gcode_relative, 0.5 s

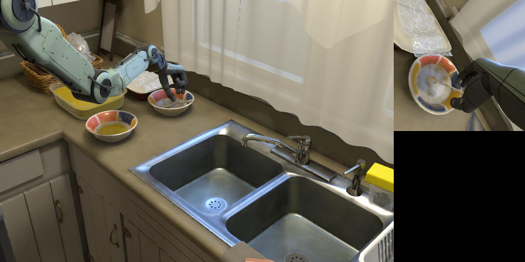R 784 272 1010, 20 -21 -96, 92 38 11, 43, tips 20 24 148, 31 86 150, 8 86 149, -13 50 76. Camera -249 -966 1803, 58 63 -52, 74 -68 1

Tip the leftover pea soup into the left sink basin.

G91 G1 X-47.7 Y-13.3 Z3.5 A5.3 B10.0 C-16.8 S45.0
M100 (thumb) 0.0 1.6 0.0
M100 (ring) 0.0 -1.1 1.6
